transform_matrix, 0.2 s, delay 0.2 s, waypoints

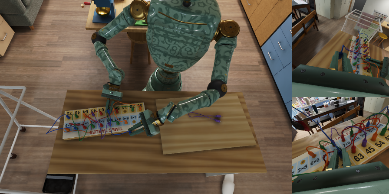R 583 -241 948, 89 9 -45, 10 -100 0, 13. L 684 -55 1078, 53 -68 -50, -79 -61 0, 13. Base. Camera 877 44 1849, -45 -11 -89, -32 95 4
right matrix: 0.450 0.095 0.888 0.583 0.039 -0.995 0.087 -0.241 0.892 -0.005 -0.452 0.948; gripper: 0.013
left matrix: 0.304 -0.789 0.534 0.684 -0.396 -0.614 -0.683 -0.055 0.867 -0.004 -0.499 1.078; gripper: 0.013
base: 0.000 0.000 0.000

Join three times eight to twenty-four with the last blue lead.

right matrix: 0.457 0.096 0.884 0.583 0.047 -0.995 0.084 -0.241 0.888 0.003 -0.459 0.937; gripper: 0.000
left matrix: 0.301 -0.787 0.538 0.684 -0.386 -0.616 -0.686 -0.055 0.872 -0.001 -0.490 1.078; gripper: 0.000
base: 0.000 0.000 0.001
